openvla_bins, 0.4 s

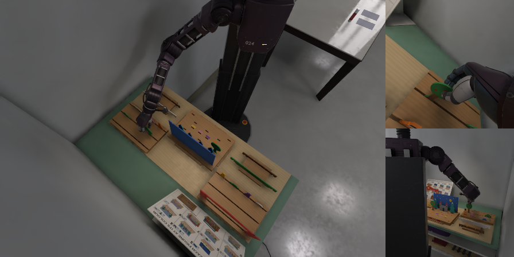R -242 0 1080, -3 46 89, -64 68 -37, 15, tips 13 25 104, 20 54 105, 5 53 105, -8 34 55, -18 33 50. Base. Camera 1953, 0 -43 -90

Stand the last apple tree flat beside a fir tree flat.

128 130 133 128 128 128 4 128 131 128 128 126 128 128 124 128 128 128 128 128 128 128 128 128 128
